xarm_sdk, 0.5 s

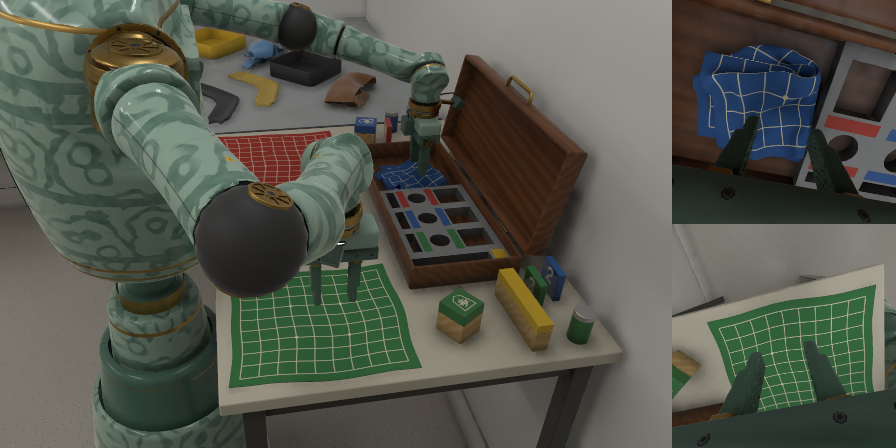R 279 -298 953, 0 0 -100, -100 9 0, 41. L 601 188 872, -1 0 -100, -7 -100 0, 50. Base. Camera 103 -958 1537, 21 80 -56, 97 -25 1
right.set_servo_cartesian([279.5, -298.0, 953.4, 179.7, 0.1, -94.9])
right.set_gripper_position(315)
left.set_servo_cartesian([600.7, 188.0, 871.7, 180.0, 0.3, -3.8])
left.set_gripper_position(388)
base.move(0.0, 0.0, 0.0)

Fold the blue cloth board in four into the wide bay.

right.set_servo_cartesian([279.2, -297.9, 953.4, 179.7, 0.2, -94.9])
left.set_servo_cartesian([600.4, 189.3, 867.2, 180.1, -0.1, -3.8])
base.move(0.0, 0.1, 0.0)
